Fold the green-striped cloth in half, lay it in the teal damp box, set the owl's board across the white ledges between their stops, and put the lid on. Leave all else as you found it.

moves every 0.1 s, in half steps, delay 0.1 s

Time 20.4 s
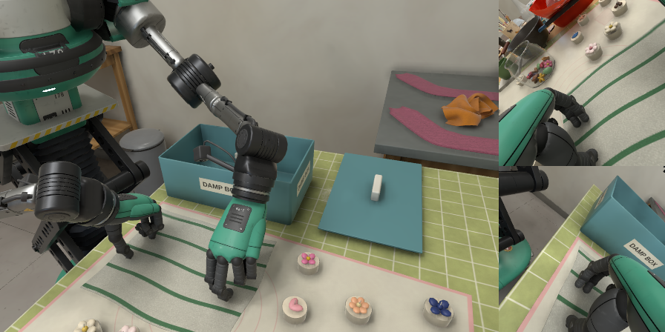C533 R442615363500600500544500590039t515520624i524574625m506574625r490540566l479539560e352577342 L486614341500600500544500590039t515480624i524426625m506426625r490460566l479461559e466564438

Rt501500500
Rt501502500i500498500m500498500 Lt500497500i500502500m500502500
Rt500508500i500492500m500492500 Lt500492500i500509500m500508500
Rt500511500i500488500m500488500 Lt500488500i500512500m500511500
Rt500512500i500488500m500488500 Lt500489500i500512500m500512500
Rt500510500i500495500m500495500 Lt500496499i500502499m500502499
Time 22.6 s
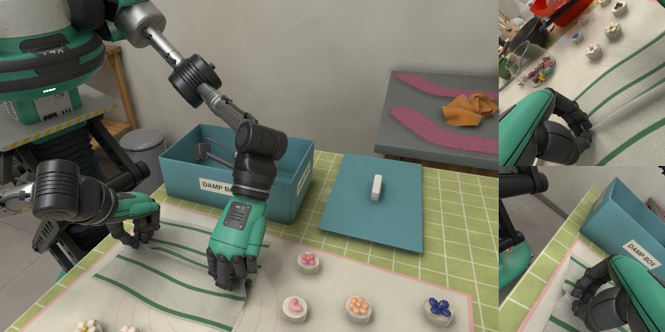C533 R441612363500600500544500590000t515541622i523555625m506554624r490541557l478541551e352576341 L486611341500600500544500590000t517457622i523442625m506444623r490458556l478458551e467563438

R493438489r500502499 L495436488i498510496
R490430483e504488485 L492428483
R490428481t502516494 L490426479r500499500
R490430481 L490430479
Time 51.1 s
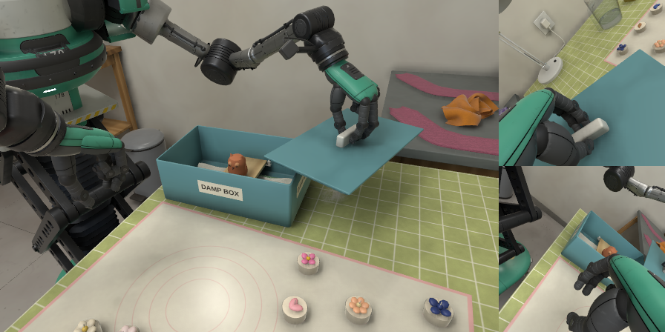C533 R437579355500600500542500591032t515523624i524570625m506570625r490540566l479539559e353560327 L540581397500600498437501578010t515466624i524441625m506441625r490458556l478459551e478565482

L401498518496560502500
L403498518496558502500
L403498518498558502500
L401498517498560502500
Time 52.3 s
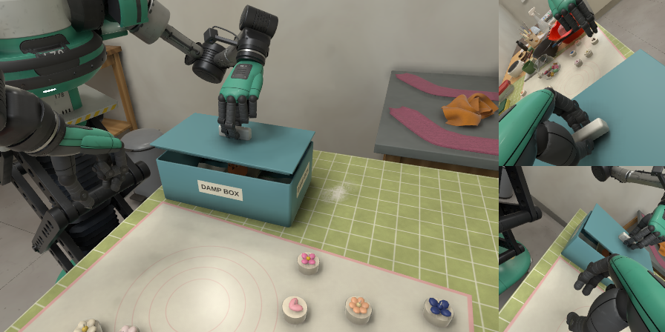C533 R437579355500600500542500591032t515523624i524570625m506570625r490540566l479539559e353560327 L488580406496600495539506592010t515466624i524441625m506441625r490458556l478459551e471569498

hold
L500498500
L498500500
L498510500498498500500
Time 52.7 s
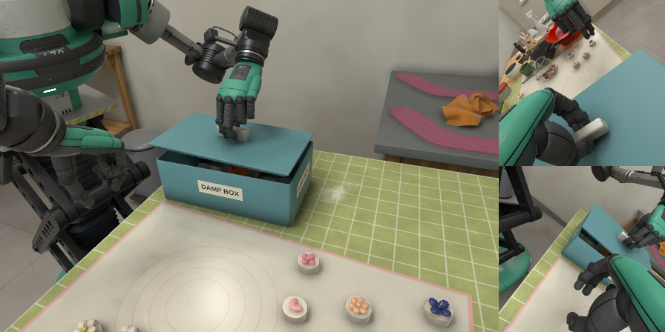C533 R437579355500600500542500591032t515523624i524570625m506570625r490540566l479539559e353560327 L487580406495600495539506592010t515466624i524441625m506441625r490458556l478459551e471569498

L500520500496496500500
L502518502
L504510504
L508502503
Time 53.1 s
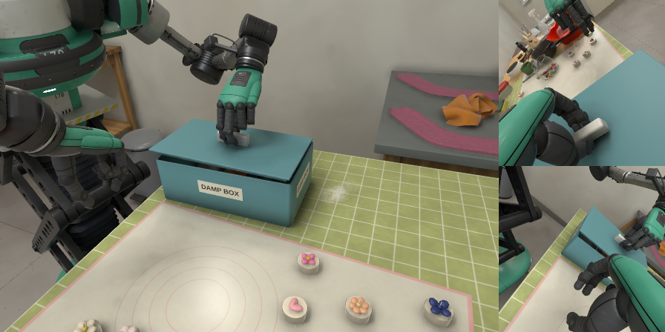C533 R437579355500600500542500591032t515523624i524570625m506570625r490540566l479539559e353560327 L488584406495600494538508592010t515466624i524441625m506441625r490458556l478459551e469571500

L510500503
L508500503
L506502503
L502504502502500496500
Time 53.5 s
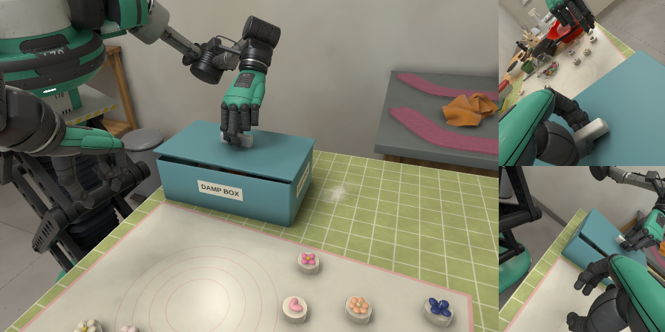C533 R437579355500600500542500591032t515523624i524570625m506570625r490540566l479539559e353560327 L489585407495600494538508592010t515466624i524441625m506440625r490458556l478459551e469570500

L500508500505500493500
L498510498505500493500
L496510498506500495500
L496506498
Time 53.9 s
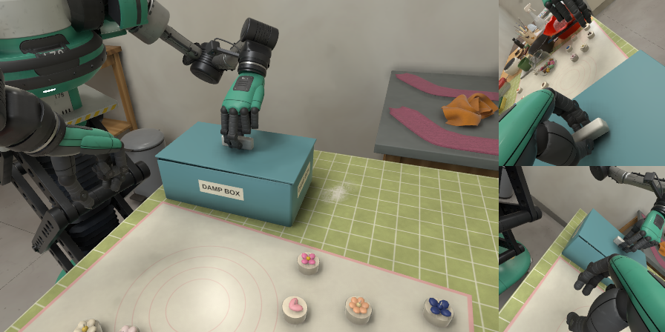C533 R437579355500600500542500591032t515523624i524570625m506570625r490540566l479539559e353560327 L489587407499600497538503592010t515466624i524441625m506440625r490458556l478459551e469570500

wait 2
L500502500500500500500
L500504500t503479493i498511496m500510496r500499500
L500502500t501493498i499504499m500503499
L498498500t500501500i500499500m500499500r500501500
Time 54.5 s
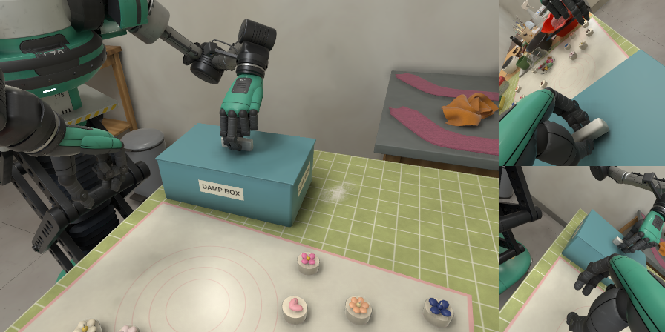C533 R437579355500600500542500591032t515523624i524570625m506570625r490540566l479539559e353560327 L489587407500600498538502593011t515467624i524441625m507440625r490457556l478458551e469570499

Lt500501500i500499500r500501500
L500496500t500501500i500498500m500498500
L500482500t500502500i500498500m500498500
L500464502t500505500i500494500m500494500r500500501l500501501
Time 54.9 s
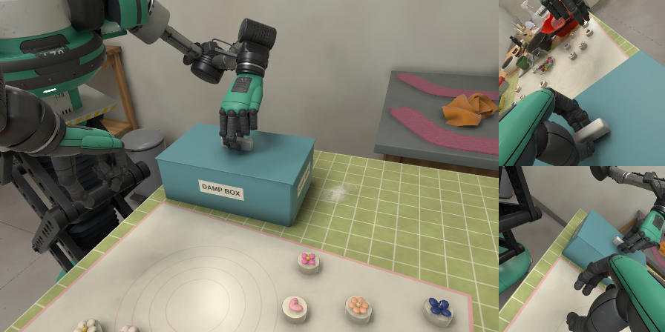C533 R437579355500600500542500591032t515523624i524570625m506570625r490540566l479539559e353560327 L489585407500600498538502593016t515469624i524438625m506438625r490458556l478459551e470570499

L503450510t500510500i500489500m500489500r500502503l501503503
L508444519t500514500i500485500m500485500r500501506l500502505
L516442535t500517500i500483500m500483500
L521442550t500518500i500482500m500483500r500500503l500500502
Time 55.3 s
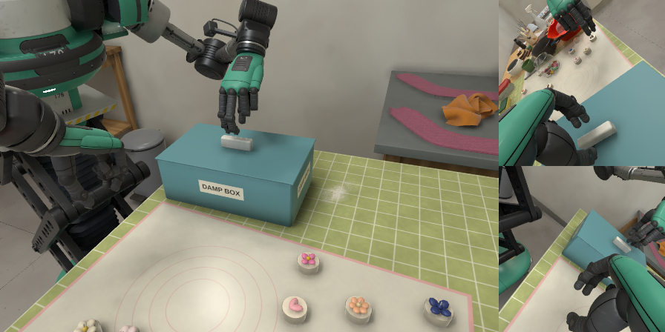C533 R437579355500600500542500591032t515523624i524570625m506570625r490540566l479539559e353560327 L491574411500600498538502593046t515483625i524423625m506422625r490460562l478461555e473566500

L524448560t500518500i500482500m500483500r500500502l501500502
L525456562t500517500i500483500m500483500r500500502
L519468548t501516499i499485499m500482500r500500502
L513480531t500512498i499490499r500500502l500500502
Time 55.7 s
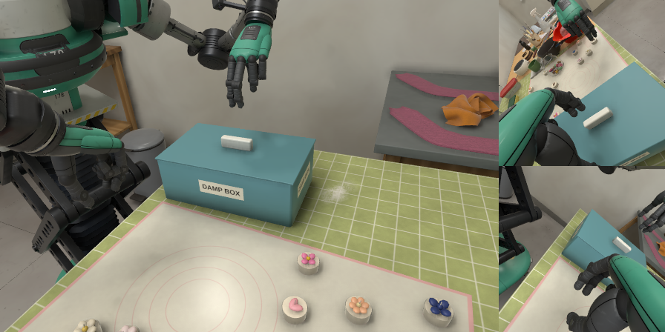C533 R437579355500600500542500591032t515523624i524570625m506570625r490540566l479539559e353560327 L496564423500600497538503593091t515506625i524400625m507400626r490460564l479461557e474561507

L506490515i500495499r500500502
Lt500503499l500500502
hold
hold
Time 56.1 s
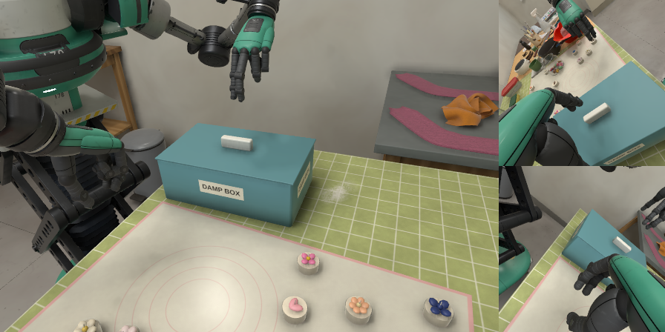C533 R437579355500600500542500591032t515523624i524570625m506570625r490540566l479539559e353560327 L497563425499600498538502592096t515512623i524395624m507393626r490460566l479461559e474560508

hold
hold
hold
hold
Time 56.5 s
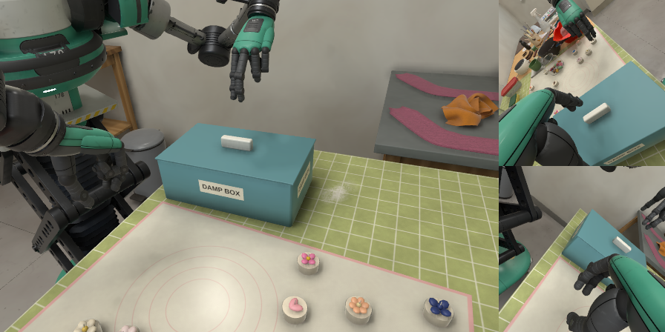C533 R437579355500600500542500591032t515523624i524570625m506570625r490540566l479539559e353560327 L497563425499600498538502593096t515512623i524395624m507393626r490460566l479461560e474560508

hold
hold
hold
hold
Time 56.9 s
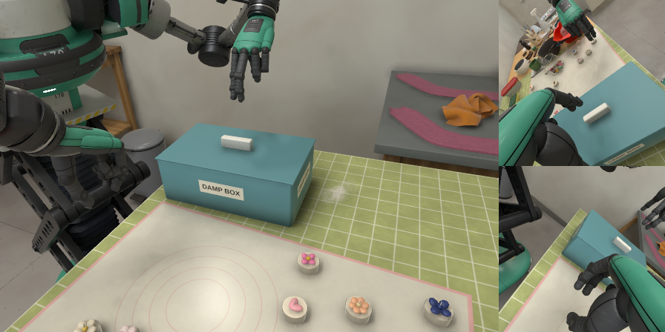C533 R437579355500600500542500591032t515523624i524570625m506570625r490540566l479539559e353560327 L497563425499600498538502593096t515512623i524395624m507393626r490460566l479461560e474560508

done
